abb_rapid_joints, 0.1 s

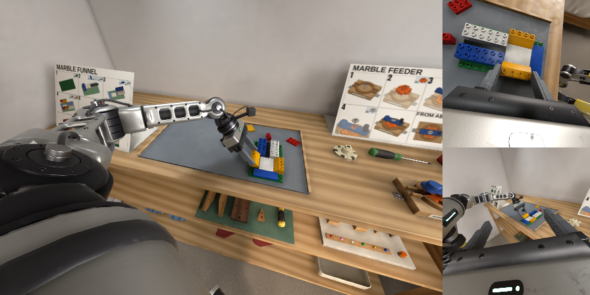R joints 26 41 18 116 -58 85 -32, 370 -212 1134, 18 98 -10, 98 -18 1, 110. L joints 49 67 -57 97 -77 56 -47, 486 263 850, 30 -58 -76, -89 -46 0, 63. Torso joints 356. Base. Head 43 40. Camera 102 57 1239, 56 52 -64, 68 -74 0
T_ROB_R: MoveAbsJ [26.2,40.9,18.3,115.6,-57.7,85.2,-32.2], vmax, fine, tool0;
T_ROB_R: g_MoveTo 110.0;
T_ROB_L: MoveAbsJ [48.9,67.1,-56.7,96.6,-76.7,55.5,-46.8], vmax, fine, tool0;
T_ROB_L: g_MoveTo 62.6;
Set_torso [356.0];
Set_base [0.0,0.0,0.0];
Set_head [42.6,40.2];

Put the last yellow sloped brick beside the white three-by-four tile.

T_ROB_L: MoveAbsJ [48.4,66.8,-56.8,96.2,-76.9,55.0,-47.3], vmax, fine, tool0;
T_ROB_L: g_MoveTo 52.5;
Set_base [0.0,-0.1,0.0];
Set_head [42.5,40.1];
